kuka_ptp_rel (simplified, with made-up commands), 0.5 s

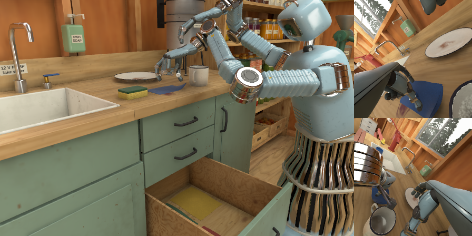R joints 130 75 -56 107 83 -98 60, 589 -137 1073, 0 0 -100, 100 0 0, 108, tips 16 23 126, 25 155 127, 7 155 127, -11 156 122, -28 156 103. L joints 101 33 -35 92 37 -103 54, 708 -10 930, 1 -1 -100, -100 2 -1, 39, tips 16 -45 128, 16 -132 127, 7 -69 82, -10 -63 71, -21 -60 63. Torso joints 147. Camera 708 1047 1113, -2 -95 -32, -100 3 0

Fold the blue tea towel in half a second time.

L: PTP_REL {A1 0.36, A2 -0.51, A3 -0.55, A4 0.25, A5 -1.06, A6 -1.60, A7 1.88}
L: GRIP(38.5)
